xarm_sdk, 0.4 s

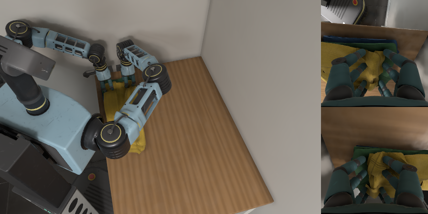R 519 -18 60, -4 4 -100, -75 -66 0, 36, tips 19 -27 131, 19 25 131, -19 26 131, -19 -27 131. L 451 66 60, 3 -5 -100, 75 66 -1, 37, tips 19 27 131, 19 -27 131, -19 -26 131, -19 27 132. Base. Camera -193 -502 1033, 53 22 -82, 40 -92 1
right.set_servo_cartesian([518.9, -18.1, 60.5, -180.0, 3.1, -48.6])
right.set_gripper_position(270)
right.move_thumb(18.8, -26.5, 130.8)
right.move_index(18.6, 25.2, 130.8)
right.move_middle(-18.6, 25.8, 131.0)
right.move_ring(-18.6, -26.6, 131.0)
left.set_servo_cartesian([451.2, 65.6, 59.9, -179.6, 3.2, 131.4])
left.set_gripper_position(282)
left.move_thumb(18.5, 26.6, 130.9)
left.move_index(18.6, -26.7, 131.2)
left.move_middle(-18.6, -26.3, 131.1)
left.move_ring(-18.6, 27.5, 131.6)
base.move(0.0, 0.0, 0.0)

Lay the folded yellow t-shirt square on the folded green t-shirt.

right.set_servo_cartesian([519.0, -17.5, 62.7, -179.8, 3.2, -48.6])
right.set_gripper_position(263)
right.move_thumb(18.8, -26.6, 130.8)
right.move_index(18.6, 24.5, 130.6)
right.move_middle(-18.6, 24.4, 130.9)
right.move_ring(-18.6, -26.2, 131.1)
left.set_servo_cartesian([451.2, 65.8, 63.4, -179.6, 3.2, 131.4])
left.set_gripper_position(287)
left.move_thumb(18.5, 26.7, 130.9)
left.move_index(18.6, -26.8, 131.3)
left.move_middle(-18.6, -26.0, 131.1)
left.move_ring(-18.6, 27.1, 131.5)
base.move(0.1, 0.0, 0.0)
